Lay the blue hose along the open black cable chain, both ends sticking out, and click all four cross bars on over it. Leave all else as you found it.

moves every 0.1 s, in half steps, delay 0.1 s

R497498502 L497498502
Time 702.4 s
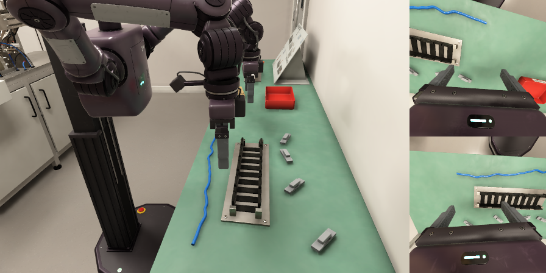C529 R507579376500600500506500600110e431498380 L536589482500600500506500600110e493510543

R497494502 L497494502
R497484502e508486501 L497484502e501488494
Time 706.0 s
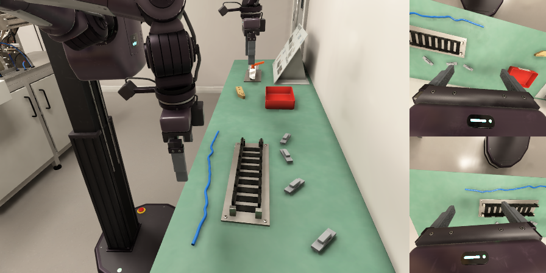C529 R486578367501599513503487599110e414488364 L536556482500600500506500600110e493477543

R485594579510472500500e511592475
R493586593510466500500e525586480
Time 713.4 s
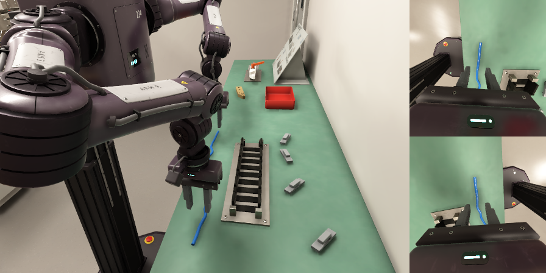C529 R491615371500600500405500531035e458525309 L502615476500600499597500474035e503514542

hold
hold
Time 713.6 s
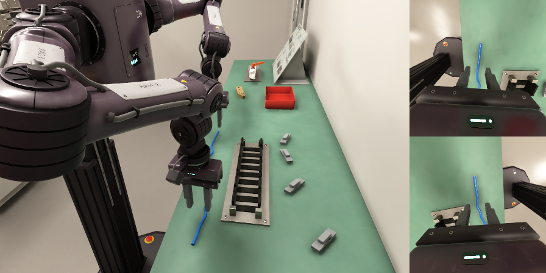C529 R491615371500600500405500531035e458525309 L503615476500600499597500474035e504514542

hold
hold
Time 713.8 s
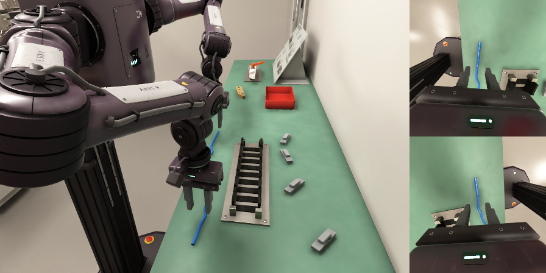C529 R491615370500600500405500531035e458525309 L503615475500600500597500474035e504514542

R497498503
hold
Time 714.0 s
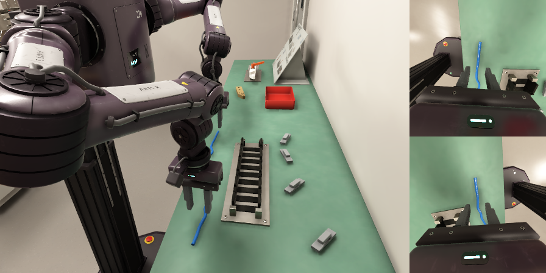C529 R491615370500600500405500531035e458525309 L503615475500600500597500474035e504514542

E507500
E529502
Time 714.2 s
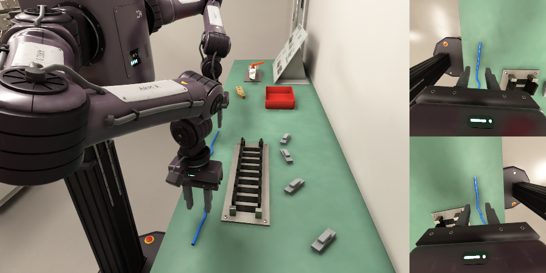C529 R491615371500600500405500531035e458525309 L503615475500600500597500474035e504514542

E561504
E589506
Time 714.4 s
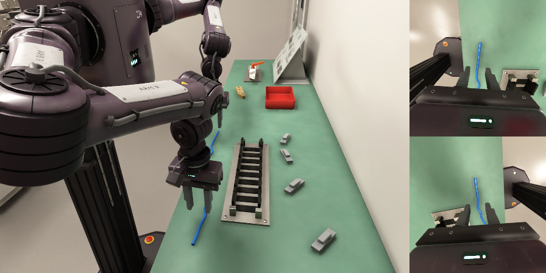C529 R491615370500600500405500531035e458525309 L503615475500600500597500474035e504514542

E601507
E592506
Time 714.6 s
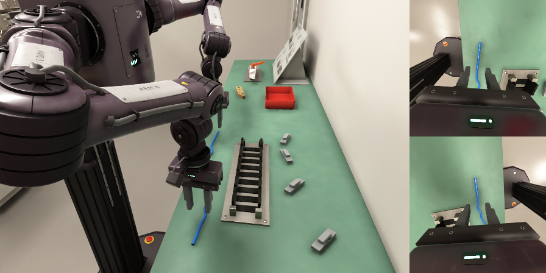C529 R491615370500600500405500531035e458525309 L503615475500600500597500474035e504514542

E564504
hold
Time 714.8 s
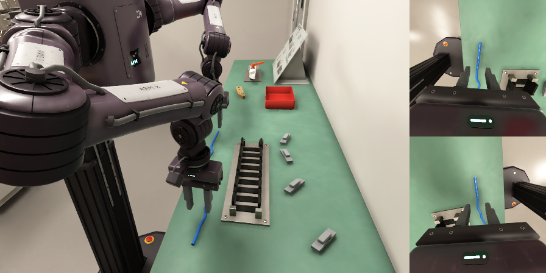C529 R491615370500600500405500531035e458525309 L503615475500600500597500474035e504514542

hold
hold
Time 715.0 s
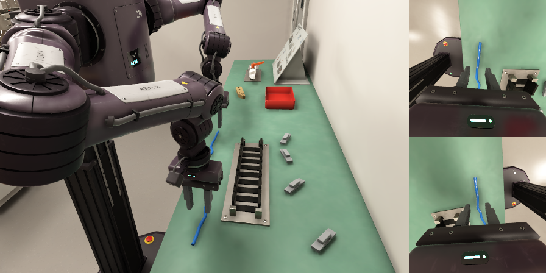C529 R491615370500600500405500531035e458525309 L503615475500600500597500474035e504514542

hold
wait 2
R498518500500502500500e507500503 L498518500500502500500e504518497
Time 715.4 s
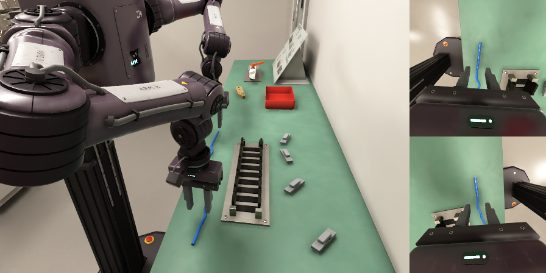C529 R491615370500600500405500531035e458525309 L503615475500600500597500474035e504514542

R496536501500504500500e513498505 L498538500e504534499
R496542503500506500500 L498546500500504498500
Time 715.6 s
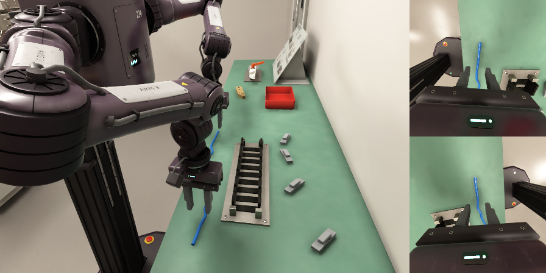C529 R491617370500600500405500531035e458525309 L502616475500600500596500474035e504515542

R498542502 L498544500
R496538501500502498500 L498536500500502500500
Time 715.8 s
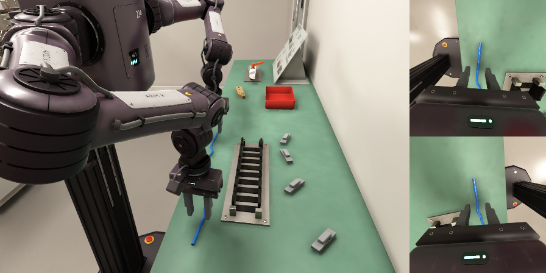C529 R491622371500600500406500533035e460526310 L503622475500600500596500472035e504519541

R496530501500502498465 L498528500500500500465
R498516498 L498518500
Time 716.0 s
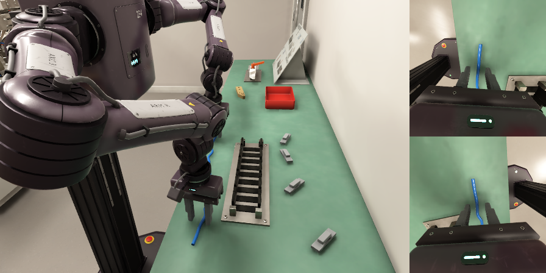C529 R491626371500600500406500534035e460528310 L503626475500600500596500472035e505521540

R498506500
L498500500
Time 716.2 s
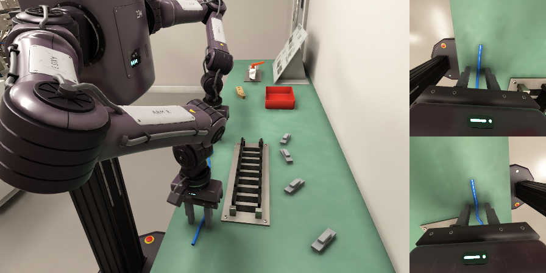C529 R491628371500600500406500535035e460529311 L502629475500600500596500472035e506522540

hold
hold
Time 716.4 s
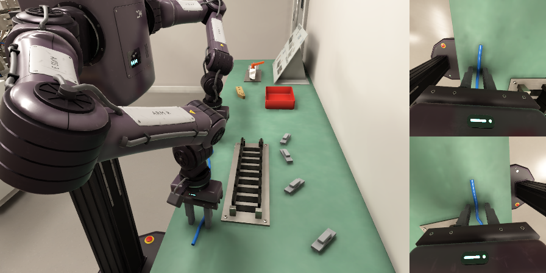C529 R490629371500600500406500535027e460529311 L503629475500600500596500472015e506522540

hold
hold
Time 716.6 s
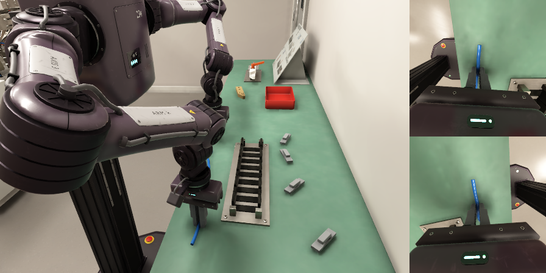C529 R490629371500600500406500535007e460529311 L502629475500600500596500472007e506522540

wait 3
R500498498
hold
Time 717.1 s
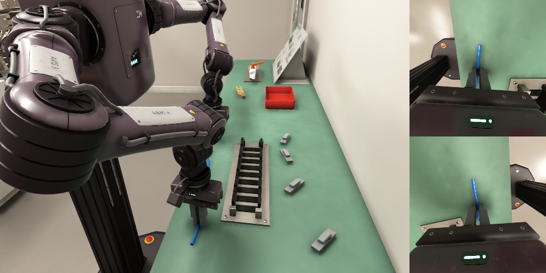C529 R490629371500600500406500535007e460529311 L502629475500600500596500472007e506522540

hold
hold
R500484500 L502482500
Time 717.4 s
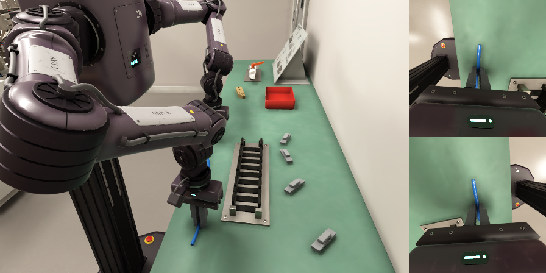C529 R491629371500600500406500535007e460529311 L502629475500600500596500472007e506522540

R504468499 L510464498
R512450498 L520444496500502500500
